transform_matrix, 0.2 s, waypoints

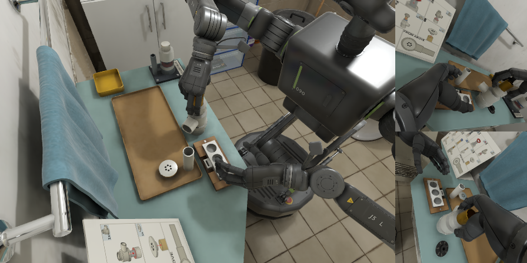R 442 -175 892, 0 0 -100, 83 56 0, 45, tips 10 17 124, 24 76 125, 6 78 125, -10 43 56, -22 42 51. L 456 13 874, 0 -94 -34, -100 0 0, 85, tips 15 3 124, 21 -96 126, 4 -97 126, -13 -97 122, -28 -97 106. Base. Camera 714 182 1392, -35 -45 -82, -82 57 4
right matrix: -0.565 0.825 -0.004 0.442 0.825 0.565 0.004 -0.175 0.006 -0.001 -1.000 0.892; gripper: 0.045; thumb: 0.010 0.017 0.124; index: 0.024 0.076 0.125; middle: 0.006 0.078 0.125; ring: -0.010 0.043 0.056; little: -0.022 0.042 0.051
left matrix: -0.002 -1.000 0.004 0.456 -0.341 -0.003 -0.940 0.013 0.940 -0.003 -0.341 0.874; gripper: 0.085; thumb: 0.015 0.003 0.124; index: 0.021 -0.096 0.126; middle: 0.004 -0.097 0.126; ring: -0.013 -0.097 0.122; little: -0.028 -0.097 0.106
base: 0.000 0.000 0.000

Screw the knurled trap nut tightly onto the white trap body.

right matrix: -0.137 0.990 -0.010 0.441 0.990 0.137 0.011 -0.175 0.013 -0.008 -1.000 0.885; gripper: 0.030; thumb: 0.017 0.057 0.111; index: 0.021 0.055 0.120; middle: 0.005 0.057 0.119
left matrix: -0.001 -1.000 0.000 0.456 -0.338 0.000 -0.941 0.013 0.941 -0.001 -0.338 0.875; thumb: 0.016 0.004 0.124; index: 0.021 -0.097 0.126; ring: -0.012 -0.097 0.122; little: -0.027 -0.097 0.106
